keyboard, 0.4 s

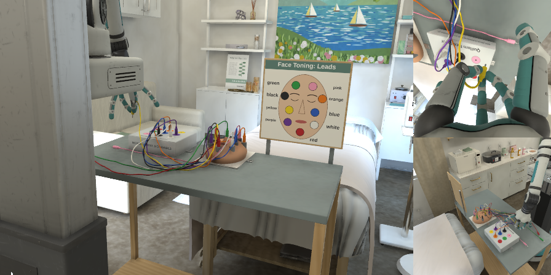R -282 263 1421, 20 98 9, -38 -1 92, 7, tips 0 -11 146, 90 -29 145, 8 10 147, -7 9 145, -90 -29 145. Base. Camera 430, 1 25 97, 100 -3 0

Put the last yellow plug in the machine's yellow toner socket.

> d101 w29 e38 j7 x7
